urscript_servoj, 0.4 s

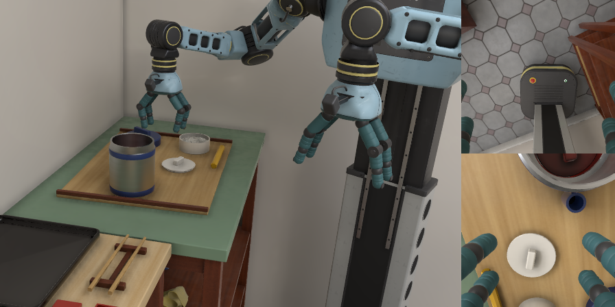R joints -40 39 45 121 57 -101 63, 255 -483 1010, 2 5 -100, 32 -95 -4, 69, tips 18 -41 131, 19 44 131, -19 44 131, -19 -43 131. L joints 84 30 -83 96 -95 95 -24, 472 83 1132, 0 0 -100, 0 -100 0, 112, tips 19 66 131, 19 -66 131, -19 -66 131, -19 66 131. Torso joints 865. Base. Camera 1209 368 1435, -77 -52 -36, -58 81 7
servoj([-0.7062, 0.6742, 0.7841, 2.1111, 0.9937, -1.7563, 1.1003]) # right
rq_move(98) # right
set_thumb([0.018, -0.041, 0.131]) # right
set_index([0.019, 0.044, 0.131]) # right
set_middle([-0.019, 0.044, 0.131]) # right
set_ring([-0.019, -0.043, 0.131]) # right
servoj([1.4652, 0.5244, -1.4434, 1.6794, -1.6531, 1.6547, -0.4247]) # left
rq_move(0) # left
set_thumb([0.019, 0.066, 0.131]) # left
set_index([0.019, -0.066, 0.131]) # left
set_middle([-0.019, -0.066, 0.131]) # left
set_ring([-0.019, 0.066, 0.131]) # left
set_torso([0.865])
set_base([0.000, 0.000, 0.0000])

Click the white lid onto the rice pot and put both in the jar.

servoj([-0.8259, 0.6046, 0.6330, 2.0419, 0.7701, -1.6859, 1.2055]) # right
rq_move(159) # right
set_thumb([0.018, -0.029, 0.131]) # right
set_index([0.019, 0.028, 0.132]) # right
set_middle([-0.019, 0.027, 0.131]) # right
set_ring([-0.019, -0.029, 0.132]) # right
servoj([1.4648, 0.5238, -1.4440, 1.6788, -1.6542, 1.6540, -0.4250]) # left
set_base([0.000, 0.000, 0.0001])
